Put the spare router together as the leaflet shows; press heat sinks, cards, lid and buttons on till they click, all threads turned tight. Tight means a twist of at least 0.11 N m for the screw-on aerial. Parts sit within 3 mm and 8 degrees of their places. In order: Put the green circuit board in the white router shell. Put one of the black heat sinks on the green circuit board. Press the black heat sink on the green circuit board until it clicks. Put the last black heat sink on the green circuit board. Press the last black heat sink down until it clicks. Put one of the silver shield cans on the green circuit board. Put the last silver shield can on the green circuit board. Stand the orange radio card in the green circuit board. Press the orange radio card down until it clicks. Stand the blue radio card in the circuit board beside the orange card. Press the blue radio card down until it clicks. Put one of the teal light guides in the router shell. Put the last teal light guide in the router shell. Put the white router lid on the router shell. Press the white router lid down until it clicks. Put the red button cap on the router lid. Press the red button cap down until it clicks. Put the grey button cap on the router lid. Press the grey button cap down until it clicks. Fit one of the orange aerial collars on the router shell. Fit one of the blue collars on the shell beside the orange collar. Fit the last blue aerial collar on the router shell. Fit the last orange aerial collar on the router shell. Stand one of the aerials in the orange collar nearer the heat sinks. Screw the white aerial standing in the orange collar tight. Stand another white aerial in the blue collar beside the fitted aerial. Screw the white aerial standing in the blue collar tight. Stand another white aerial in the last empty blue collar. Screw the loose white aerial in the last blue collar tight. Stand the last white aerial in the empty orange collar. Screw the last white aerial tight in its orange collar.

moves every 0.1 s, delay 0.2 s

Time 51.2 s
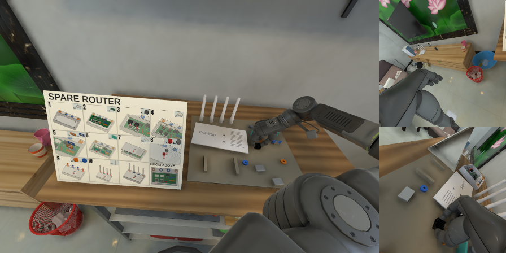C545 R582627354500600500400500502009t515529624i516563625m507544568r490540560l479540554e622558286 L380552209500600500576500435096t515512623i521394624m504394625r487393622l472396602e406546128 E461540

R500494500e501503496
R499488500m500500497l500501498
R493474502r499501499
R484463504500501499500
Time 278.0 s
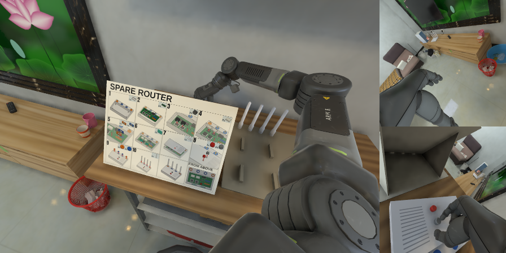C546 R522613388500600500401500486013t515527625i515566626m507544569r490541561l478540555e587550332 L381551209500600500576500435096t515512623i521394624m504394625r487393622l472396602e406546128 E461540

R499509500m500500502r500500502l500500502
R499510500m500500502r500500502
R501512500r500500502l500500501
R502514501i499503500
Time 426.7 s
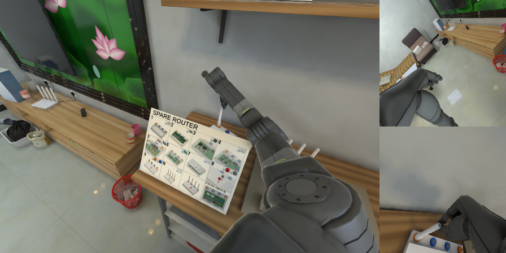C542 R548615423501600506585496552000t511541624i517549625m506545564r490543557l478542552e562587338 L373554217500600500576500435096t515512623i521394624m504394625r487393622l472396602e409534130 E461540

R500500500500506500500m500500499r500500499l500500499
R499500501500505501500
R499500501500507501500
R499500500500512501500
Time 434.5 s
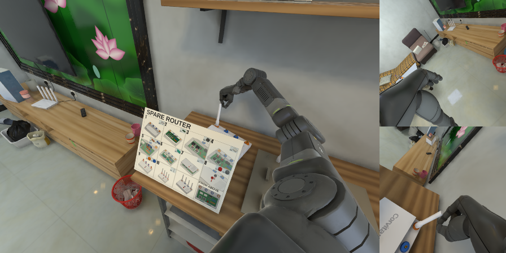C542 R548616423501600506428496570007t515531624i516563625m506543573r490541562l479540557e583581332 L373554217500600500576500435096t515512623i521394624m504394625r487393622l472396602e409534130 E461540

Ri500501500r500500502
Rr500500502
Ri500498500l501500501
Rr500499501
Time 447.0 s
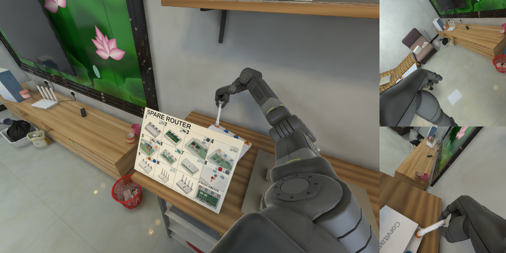C542 R542616424497600502428496570000t511537624i517558625m507544569r490542562l478541556e578582334 L373554217500600500576500435096t515512623i521394624m504394625r487393622l472396602e409534130 E461540

Rt503496500i499503500
Rt502495500i499504500
Rt499496500i502503500
Rt493499500i506501500
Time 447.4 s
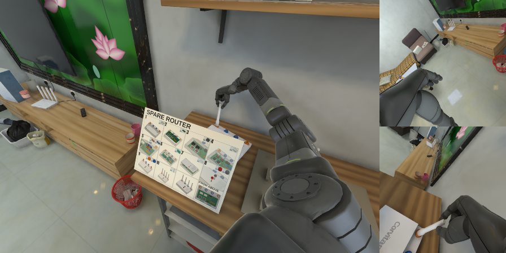C542 R542616424497600502428496570003t515534624i516560626m507544569r490542562l478541556e578582334 L373554217500600500576500435096t515512623i521394624m504394625r487393622l472396602e409534130 E461540

Rt490503500i510497500
Rt490506500i510495500
Rt496507499i505494499
Rt503509499i499491498
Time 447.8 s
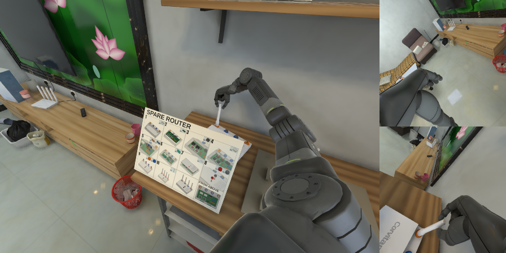C542 R542616424497600502428496570002t506534624i525560626m507544569r490542562l478541556e578582334 L373554217500600500576500435096t515512623i521394624m504394625r487393622l472396602e409534130 E461540

Rt508511498i494488497
Rt509511498i494488497
Rt510506499i496492497
R500500500
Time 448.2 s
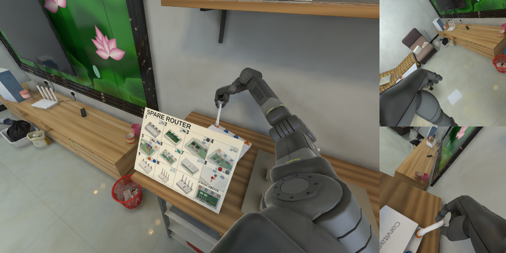C542 R542616424497600502428496570000t507541624i524554626m507544569r490542562l478541556e578582334 L373554217500600500576500435096t515512623i521394624m504394625r487393622l472396602e409534130 E461540

Rt511507498i497492496
Rt510509497
Rt510509497i496490496
Rt510510496
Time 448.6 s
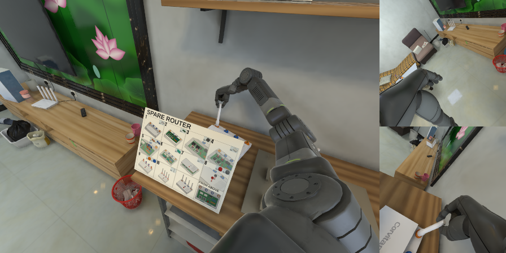C542 R542616424497600503428496570000t508539624i522556626m507544569r490542562l478541556e579582334 L373554217500600500576500435096t515512623i521394624m504394625r487393622l472396602e409534130 E461540

Rt510511496i497488496
R500500500
hold
Rt503498500i500502500
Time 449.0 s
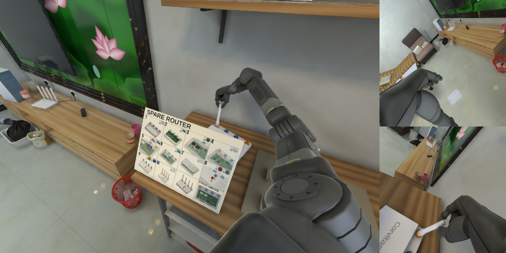C542 R542616424497600502428496570000t512537624i516558626m507544569r490542562l478541556e579582334 L373554217500600500576500435096t515512623i521394624m504394625r487393622l472396602e409534130 E461540

Rt502495499i500505499
Rt500495499
Rt495497500i504502500
Rt490501500i508498500
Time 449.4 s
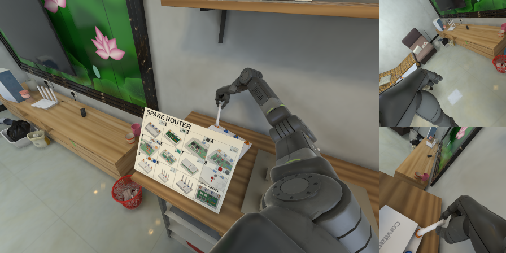C542 R542616424497600502428496570004t516534624i516561626m507544569r490542562l478541556e579582334 L373554217500600500576500435096t515512623i521394624m504394625r487393622l472396602e409534130 E461540

Rt489505500i510495500
Rt493507500i507494500
Rt500508500i501493499
Rt507511499i496490497
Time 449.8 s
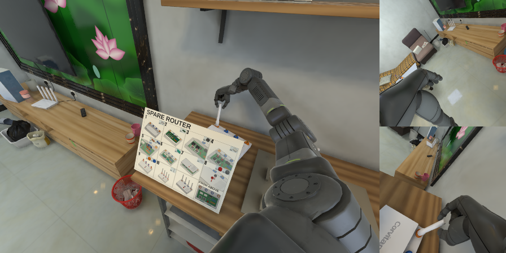C542 R542616424497600502428496570002t505535624i525559626m507544569r490542562l478541556e579582334 L373554217500600500576500435096t515512623i521394624m504394625r487393622l472396602e409534130 E461540

Rt510512498i495488496
Rt510506499i496491498
Ri497492497
Rt510507498i497492497
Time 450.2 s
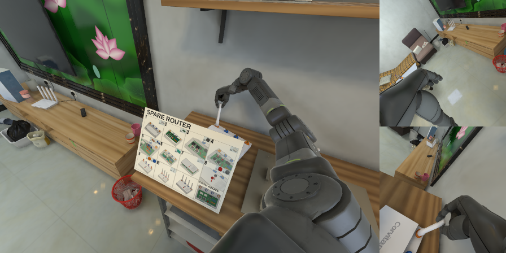C542 R542616424497600502428496570000t507541624i524555626m507544569r490542562l478541556e579582334 L373554217500600500576500435096t515512623i521394624m504394625r487393622l472396602e409534130 E461540

Rt510508497i497491496
Ri496490496
Rt510510496i496489495
Rt510511496
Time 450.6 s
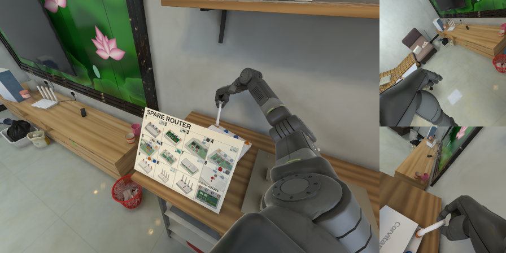C542 R542616424497600502428496570000t509539624i522557626m507544569r490542562l478541556e579582334 L373554217500600500576500435096t515512623i521394624m504394625r487393622l472396602e409534130 E461540

hold
hold
Rt503499500i499501500
Rt502495500i499504500
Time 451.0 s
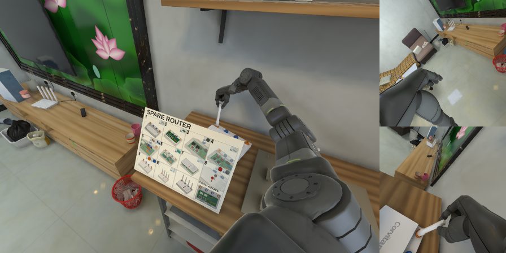C542 R542616424497600502428496570000t514537624i516558626m507544569r490542562l478541556e579582334 L373554217500600500576500435096t515512623i521394624m504394625r487393622l472396602e409534130 E461540

Ri499504500
Rt498497500i503503500
Rt492500500i507500500
Rt489504500i510496500
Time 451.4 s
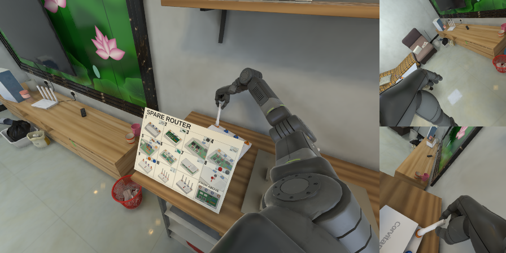C542 R542616424497600502428496570006t515532624i516562626m507544569r490542562l478541556e579582334 L373554217500600500576500435096t515512623i521394624m504394625r487393622l472396602e409534130 E461540

Rt490506500i509495500
Rt497507499i503493499
Rt505509499i498491498
Rt510511498i495488497
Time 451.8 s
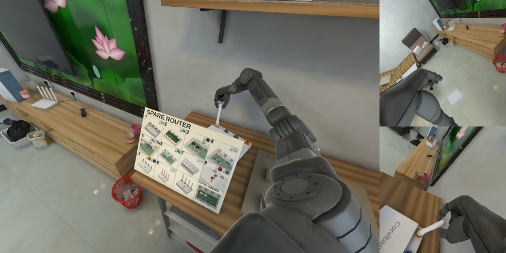C542 R542616424497600502429496570000t504537624i527557626m507544569r490542562l478541556e579582334 L373554217500600500576500435096t515512623i521394624m504394625r487393622l472396602e409534130 E461540

Rt511507499i495491497
hold
Rt509507498
Rt510508497i497491496
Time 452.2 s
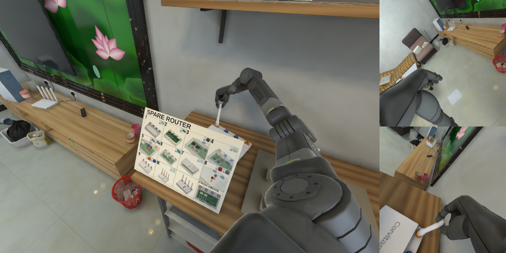C542 R542616424497600502429496570000t508540624i524555626m507544569r490542562l478541556e579582334 L373554217500600500576500435096t515512623i521394624m504394625r487393622l472396602e409534130 E461540

Ri496490496
Rt510509496
Rt510510496i497489495
Ri498488495
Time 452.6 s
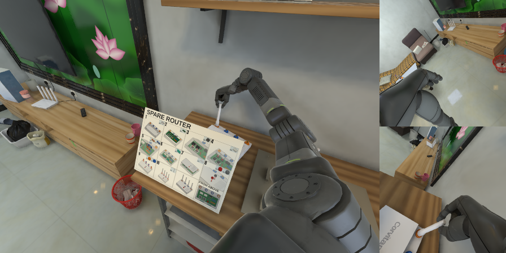C542 R542616424497600502428496570000t510538624i520557626m507544569r490542562l478541556e579582334 L373554217500600500576500435096t515512623i521394624m504394625r487393622l472396602e409534130 E461540

Rt508513496
Rt504500500i499500500
Rt502497500i499503500
Rt502495500i500505500
